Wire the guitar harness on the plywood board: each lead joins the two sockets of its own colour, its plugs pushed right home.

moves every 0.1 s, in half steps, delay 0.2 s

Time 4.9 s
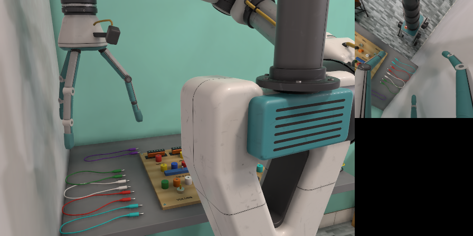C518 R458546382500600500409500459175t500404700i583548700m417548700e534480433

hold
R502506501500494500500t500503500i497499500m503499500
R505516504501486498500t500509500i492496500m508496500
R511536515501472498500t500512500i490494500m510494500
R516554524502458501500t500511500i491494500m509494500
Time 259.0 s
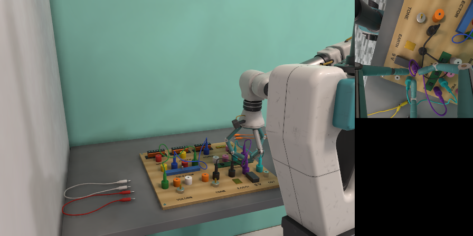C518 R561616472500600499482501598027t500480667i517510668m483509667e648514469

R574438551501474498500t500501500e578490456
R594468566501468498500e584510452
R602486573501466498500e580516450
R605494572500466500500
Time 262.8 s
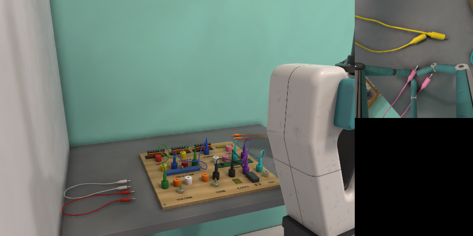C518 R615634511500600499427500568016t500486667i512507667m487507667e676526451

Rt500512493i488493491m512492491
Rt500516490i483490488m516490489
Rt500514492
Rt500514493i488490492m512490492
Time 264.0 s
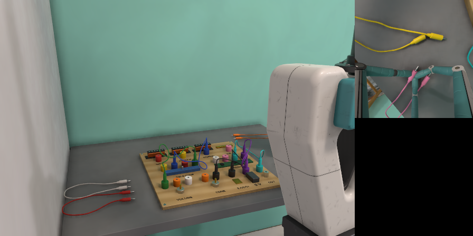C518 R615630510500600499427500568005t500488665i504506665m495506665e677526450

R461368506511498489500
R429388515519496480500e454458540
R399420522528494473500e424454564
R383446528533492470500e403452575
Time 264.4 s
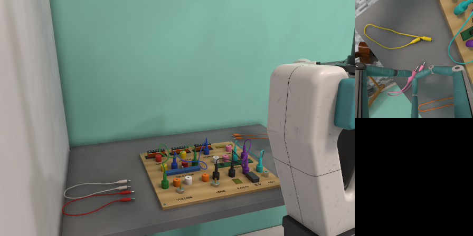C518 R614610512501600502427500568005t500488665i504506665m495506665e679522448

R377468528536492469500
R375478527538490470500
R373488526538490470500
R372494528540490471500
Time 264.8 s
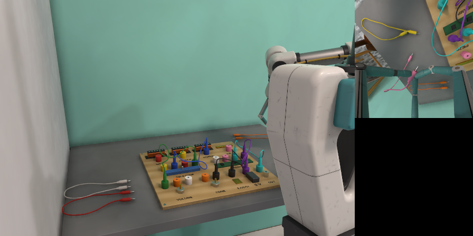C518 R597599517517597519424501565005t500488665i504506665m495506665e664514460

R372502528540492471500e341494559
R375512527542492472500
R387536523536492474500
R404564519532492479500
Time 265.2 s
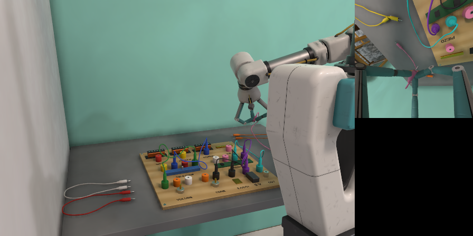C518 R579597523531587538421501561005t500488665i504506665m495506665e639511472

R439590512520494487500e401556516
R468600504e442560509
R492586499504498500500e474548505
R501560498
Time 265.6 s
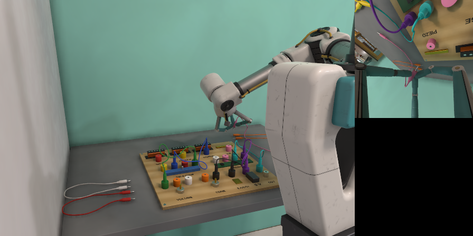C518 R561603529541572556419501558005t500488664i504506665m495506665e614517478

R499532497
R499514497
hold
hold
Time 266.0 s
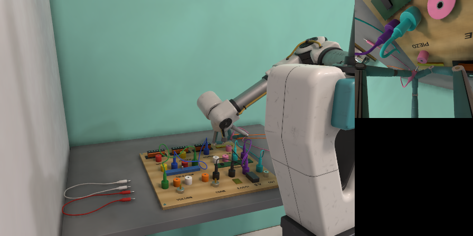C518 R559618530542570558418501558005t500488665i504506665m495506665e610524479

hold
hold
hold
hold
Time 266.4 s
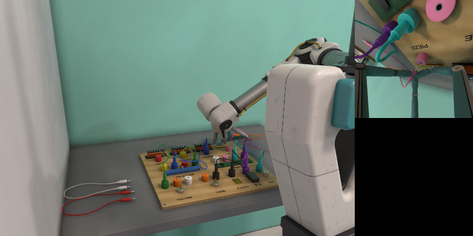C518 R559618530541570558418500557005t500488665i504506665m495506665e609524479

hold
R500498496499500502500
R498502495497500501500
R496506494
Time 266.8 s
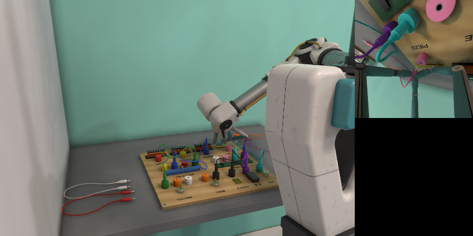C518 R559618530541570558418500557005t500488665i504506665m495506665e609524479

R495508491
R493506491
R495506491
R495506491
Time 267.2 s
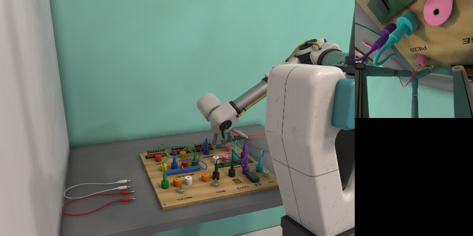C518 R558620529541571558418501557005t500488665i504506665m495506665e609525479

R496506490
R496502490499500502500t500515493i487489491m513489491
R494498489
R494496489497500501500
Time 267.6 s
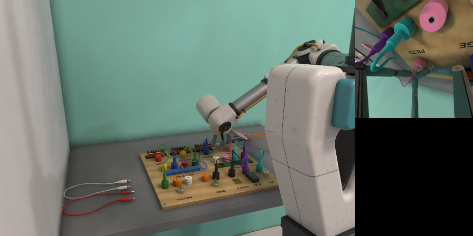C518 R558621528541571558418501557005t500488664i504506665m495506665e608526479

R494496489497500501500
R492496488497500503500
R490496487497500503500t500515492i487488489
R489496485495500502500
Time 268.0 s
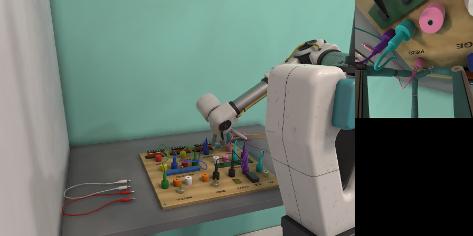C518 R557620527540572556418501557005t500489665i503506666m494506665e609525479

R489496485495500502500
R490496483494500504500
R490498483
R491498485497500503500
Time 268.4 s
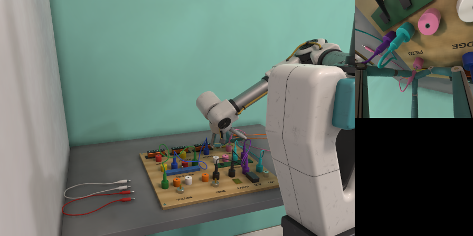C518 R556620526539574554418501558005t500489665i502507666m494506666e609525479

R490500487497500503500
R492502488
hold
R497506490
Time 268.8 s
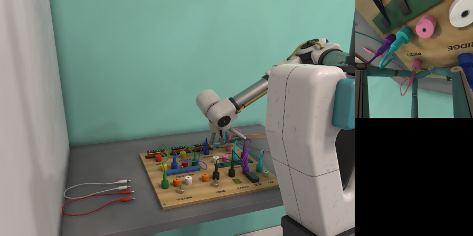C518 R555620525537576553418500558005t500490664i502507667m493507666e610525479

R499508493
R499510493
R500510496
R501506498
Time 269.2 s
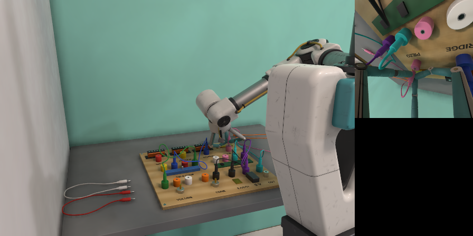C518 R555621524537577552418500558005t500490664i501507667m493507666e610525479

R503504499
hold
hold
hold
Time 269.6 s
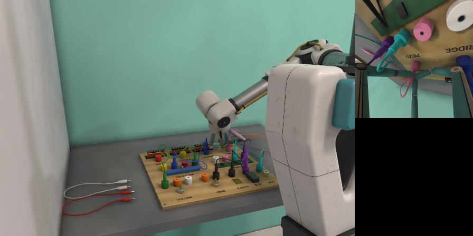C518 R555621524537577552418500558005t500490664i501507667m493507666e610525479

hold
R499498497
hold
hold
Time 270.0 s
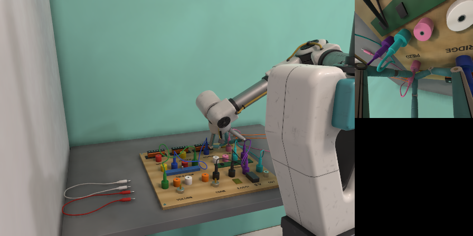C518 R555621524537577552418500558005t500490664i501507667m493507666e610525479

R501498498
hold
R501500498499500502500t500507497i494493494m509494495
R503502499497500503500t500499500i499500500m501500500
R504504500491500505500i501500500m499500500
R504502500489500506500t500498500i502501500m498500500
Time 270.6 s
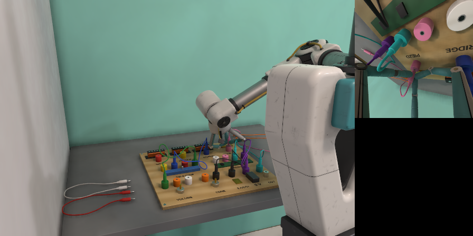C518 R555621524537577552418500558005t500490664i502507667m493507666e610525479

R504498500483500510500t500498500i503501499m498500500
R504492500474500517500t500498500m498500500
R503488497466500525500
R503486497461500527500
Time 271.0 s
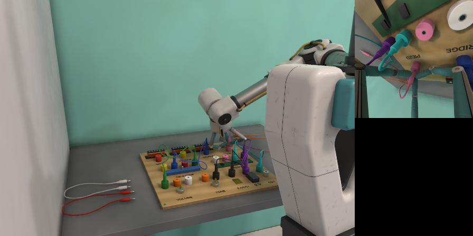C518 R555622524534581547418501558010t500487664i504509667m491508667e613525479

R501484496461500527500t500502500i499500500
R501482496461500527500t500503500
R500480496464500526500i499499500e542496493
R501480498464500526500e535494493
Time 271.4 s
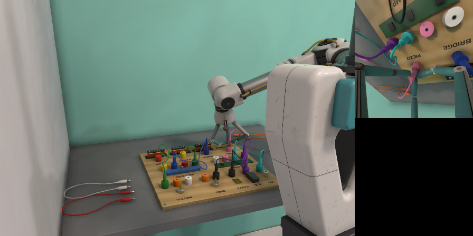C518 R555621523521593529418501558012t500487664i505510667m490508667e623524478

R499480497467500523500
R499482497472500521500t500502499i499498499
R500488496480500513500i499498499
Rt500501500
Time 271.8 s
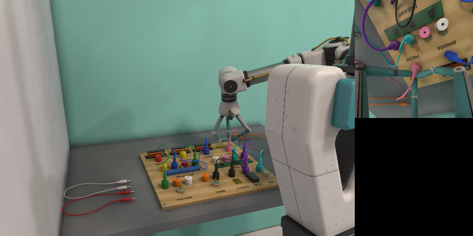C518 R554619521506599508418500557011t500489665i505510667m490508667e630523476

Rt500499500i499498499
hold
hold
hold
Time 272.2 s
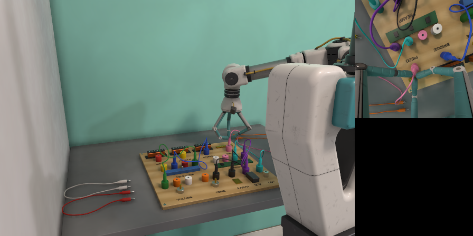C518 R554618520500600499418501557010t500490664i505509667m490508667e631523476

hold
R497494497t500501504i503495501m503496501
R497492497
R495492496t500497502m503497500
Rt500497500m504497500
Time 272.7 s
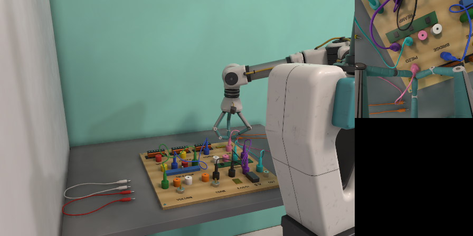C518 R554618520500600499418501557010t500489664i504509667m490508667e631523476

R499498497m504497500
R499500497t500501500i499499499m501500499
R500502496t500511494i488493492m511494492
Rt500520487i477487483m521489483
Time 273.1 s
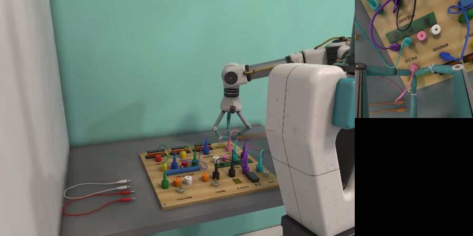C518 R553617520500600499418501557007t500486667i508504668m494503668e631523476

Rt500522484i473485479m525486479
Rt500521485i472484479m526485479
Rt500522484i470483476m528483477
Ri469482475
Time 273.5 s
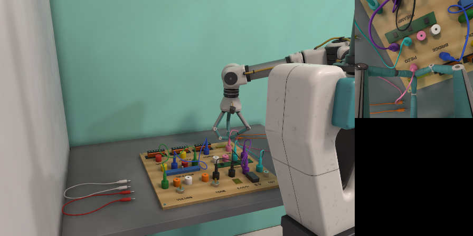C518 R553618520500600500418501557004t500491665i508504667m494504667e631523476

hold
hold
R508502497
R510506497
